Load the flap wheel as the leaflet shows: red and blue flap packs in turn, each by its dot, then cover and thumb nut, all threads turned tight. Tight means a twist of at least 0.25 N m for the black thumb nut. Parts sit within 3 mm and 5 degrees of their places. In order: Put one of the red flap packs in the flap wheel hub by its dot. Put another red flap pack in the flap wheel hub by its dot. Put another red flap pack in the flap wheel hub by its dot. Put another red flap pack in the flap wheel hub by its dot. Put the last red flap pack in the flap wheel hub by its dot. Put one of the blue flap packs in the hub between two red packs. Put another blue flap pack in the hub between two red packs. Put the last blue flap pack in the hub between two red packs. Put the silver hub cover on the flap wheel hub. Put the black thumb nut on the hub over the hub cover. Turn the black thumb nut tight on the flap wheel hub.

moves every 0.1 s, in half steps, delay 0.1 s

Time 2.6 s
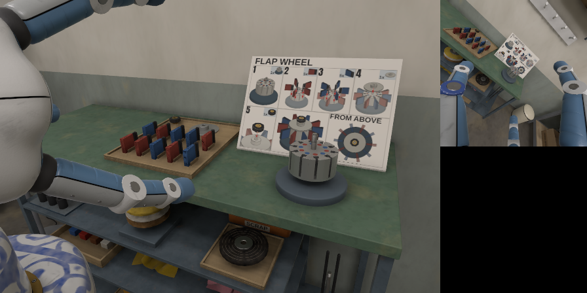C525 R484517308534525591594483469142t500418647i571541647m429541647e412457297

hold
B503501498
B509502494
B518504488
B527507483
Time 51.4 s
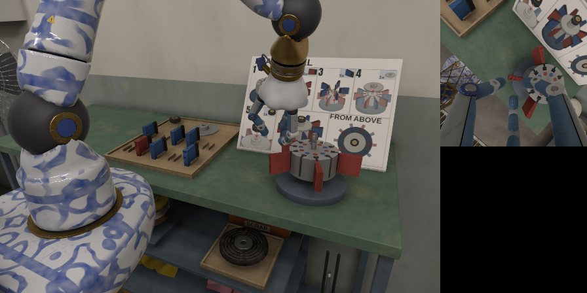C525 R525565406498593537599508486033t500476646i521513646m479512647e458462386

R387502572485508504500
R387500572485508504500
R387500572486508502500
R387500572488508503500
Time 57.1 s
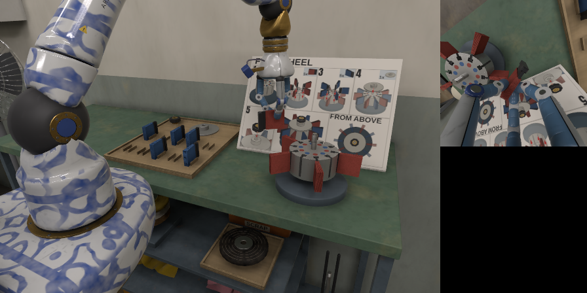C525 R542566433501600495473505596006t500482647i506504646m493504644e473474400

R624500467496422502500
R612502472498430502500
R583502481498448500500
R554504488500466498500t500516492i493487492m503491496
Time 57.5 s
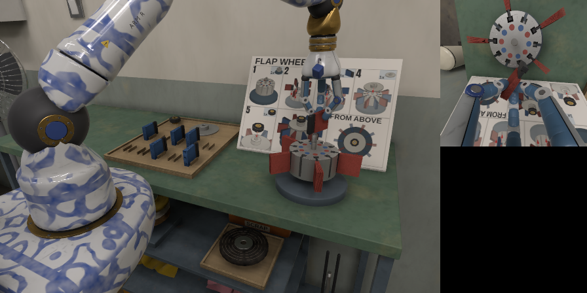C525 R564566427501600494431505572006t500482647i506504646m493504644e490486398

R525502497500484498500
hold
hold
hold
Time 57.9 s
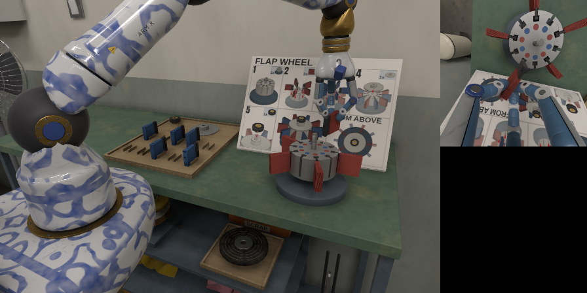C525 R568567427502600494426505567006t500482647i506504646m493504644e492488398

Rm502491497
hold
hold
R498510500500498500500
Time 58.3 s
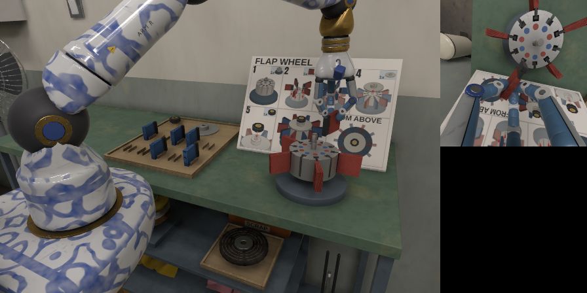C525 R568567427502600494426505567006t500482647i506504646m493504645e492488398

R498520500502496500500
R498518500
R498514498500498502500
R500510500
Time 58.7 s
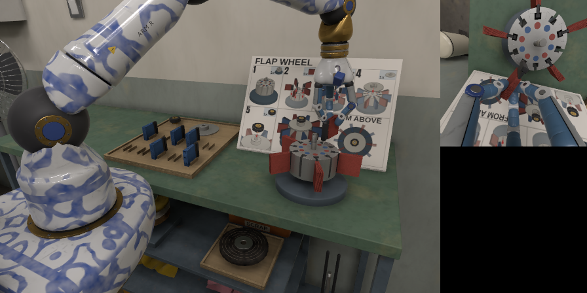C525 R567570427502600495425505566006t500482647i506504646m493504645e493489397

R500508500
R498504502
R498502504
R498504504
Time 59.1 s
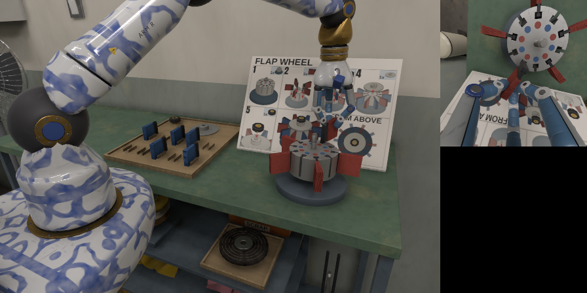C525 R567571427502600495425505565006t500482647i506504645m492504645e493489398

R498504504t501517491i494488493
R498502502
R500504498
R502506496
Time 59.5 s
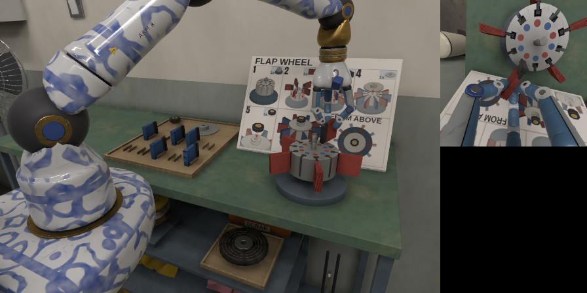C525 R567572428502600495425505565006t500482646i506504645m492504645e493489398

R502508496
hold
hold
hold
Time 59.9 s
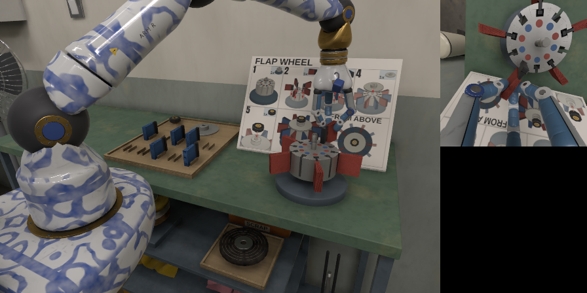C525 R567573427501600495425504565006t500482646i506504645m492504645e493490398

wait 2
R498504498504498498500
R496510498506498497500
R496520498
R498528500502500498500e499504508
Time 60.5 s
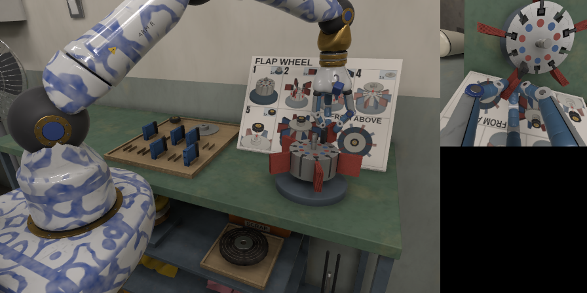C525 R567575427503600498424504565006t500482646i506504645m492504645e493488397

R500534500
R500534500t500513494i494493496m503495498
R500526500t500504498i498497498m501498499
R500518502t500499500i501500500m499500500
